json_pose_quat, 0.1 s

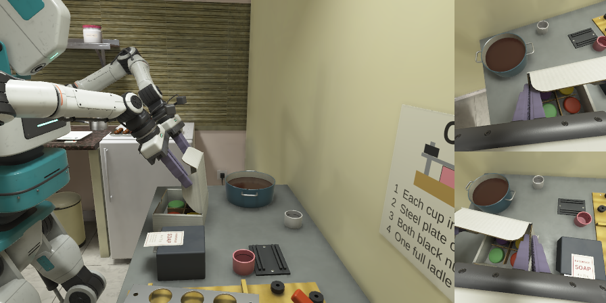R 573 -76 983, 52 22 -83, 15 -98 -16, 6. L 573 92 985, 55 -2 -84, -6 -100 -1, 2. Base. Camera 712 -869 1306, -3 96 -28, 100 4 2
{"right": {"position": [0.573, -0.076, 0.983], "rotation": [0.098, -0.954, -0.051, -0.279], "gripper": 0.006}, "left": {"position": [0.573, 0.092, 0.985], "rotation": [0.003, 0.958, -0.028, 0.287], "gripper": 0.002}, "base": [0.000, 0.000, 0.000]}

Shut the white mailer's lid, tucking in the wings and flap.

{"right": {"position": [0.573, -0.073, 0.984], "rotation": [0.108, -0.952, -0.008, -0.285], "gripper": 0.000}, "left": {"position": [0.573, 0.089, 0.984], "rotation": [-0.003, 0.958, 0.015, 0.286], "gripper": 0.000}}
